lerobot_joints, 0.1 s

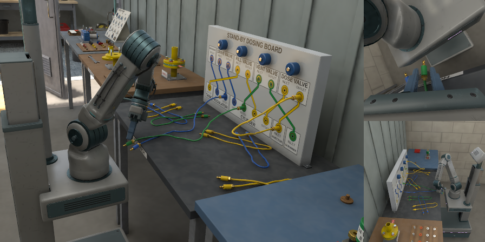R joints 57 34 96 141 -28 78 -87, 236 48 12, -40 -30 -86, 38 80 -46, 25. Torso joints 331. Base. Camera -189 -1175 604, 44 82 -37, 89 -46 4
{"j1.pos": 56.7, "j2.pos": 33.9, "j3.pos": 95.7, "j4.pos": 141.3, "j5.pos": -27.9, "j6.pos": 78.4, "j7.pos": -87.1, "grip.pos": 22, "t1.pos": 330.6, "forward.pos": 0.0, "left.pos": 0.0, "turn_left.pos": 0.0}

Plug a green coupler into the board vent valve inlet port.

{"j1.pos": 56.6, "j2.pos": 34.5, "j3.pos": 93.7, "j4.pos": 142.2, "j5.pos": -30.0, "j6.pos": 77.0, "j7.pos": -87.1, "grip.pos": 22, "t1.pos": 330.6, "forward.pos": -0.1, "left.pos": 0.0, "turn_left.pos": 0.0}
